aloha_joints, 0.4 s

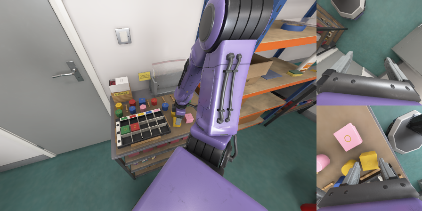R joints 166 14 -45 138 7 -26 -74, 261 -451 834, 0 0 -100, -55 84 0, 56. L joints 165 -14 -38 98 49 -94 -12, 429 402 1100, 0 0 -100, 0 100 0, 94. Torso joints 663. Base. Head -50 47. Camera 101 -62 1379, 44 -53 -73, -77 -64 0
[2.877, -0.239, -0.668, 1.718, 0.847, -1.637, -0.208, 1.00, 2.900, 0.249, -0.790, 2.409, 0.114, -0.448, -1.288, 0.59, 0.663, 0.000, 0.000, 0.000, -0.881, 0.812]

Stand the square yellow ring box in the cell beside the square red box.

[2.877, -0.239, -0.669, 1.718, 0.847, -1.636, -0.210, 1.00, 2.861, 0.287, -0.779, 2.404, 0.098, -0.390, -1.301, 0.59, 0.663, 0.000, 0.000, 0.000, -0.881, 0.812]
